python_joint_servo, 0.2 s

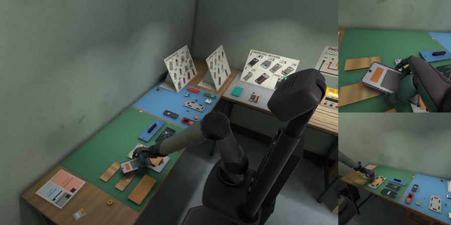R joints -57 32 -41 121 27 -4 43, 529 151 63, 22 34 -91, 83 -56 -1, 47, tips 15 6 124, 15 89 125, 6 45 63, -10 42 56, -22 41 51. Torso joints 610. Base. Camera 46 741 1012, 36 -70 -62, -87 -49 5
arm.servo_j([-0.999, 0.561, -0.714, 2.104, 0.478, -0.066, 0.742])
arm.gripper.move(0.047)
arm.move_thumb(0.015, 0.006, 0.124)
arm.move_index(0.015, 0.089, 0.125)
arm.move_middle(0.006, 0.045, 0.063)
arm.move_ring(-0.010, 0.042, 0.056)
arm.move_little(-0.022, 0.041, 0.051)
torso.move(0.610)
base.move(0.000, 0.000, 0.000)

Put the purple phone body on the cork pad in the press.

arm.servo_j([-1.331, 0.810, -1.125, 2.090, 0.702, 0.161, 0.945])
arm.gripper.move(0.031)
arm.move_thumb(0.016, 0.020, 0.124)
arm.move_index(0.016, 0.076, 0.125)
arm.move_little(-0.021, 0.041, 0.052)
